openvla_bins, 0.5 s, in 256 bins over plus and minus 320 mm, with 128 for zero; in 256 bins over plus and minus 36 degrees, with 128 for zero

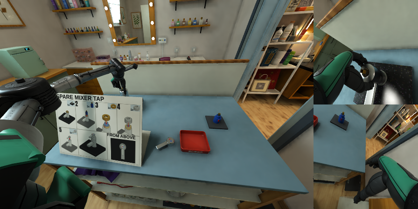R 435 243 251, 6 79 61, 46 -56 69, 96, tips 15 -12 123, 21 106 124, 4 106 125, -13 107 122, -28 104 102. L -233 -97 730, 6 79 61, 54 49 -68, 48, tips 15 -13 124, 24 -77 125, 6 -76 125, -10 -40 63, -21 -39 57. Base. Head 27 32. Camera 490, -5 -79 -61

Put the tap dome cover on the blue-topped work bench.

128 128 128 128 128 128 255 128 128 128 128 128 128 128 128 128 128 128 128 128 128 128 127 120 122 128 128 128 87 128 127 128 128 129 128 128 129 128 128 128 126 128 128 127 128 128 128 128 128
